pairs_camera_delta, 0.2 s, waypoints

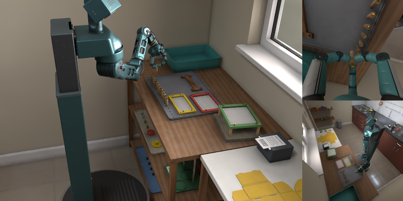R 33 -210 2163, 2 84 55, -100 3 0, 9, tips 0 -13 136, 11 6 136, -11 6 136. Base. Camera 1056, 0 -85 -52

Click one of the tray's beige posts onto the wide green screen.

position x=+40 y=+16 z=-33 rotation rx=+1.9 ry=+1.8 rz=-1.0 grip=-9 thumb thumb_x=+0 thumb_y=+4 thumb_z=-3 index index_x=-6 index_y=-4 index_z=-4 middle middle_x=+6 middle_y=-4 middle_z=-4 | base forward=+0 left=+0 turn_left=+0.0
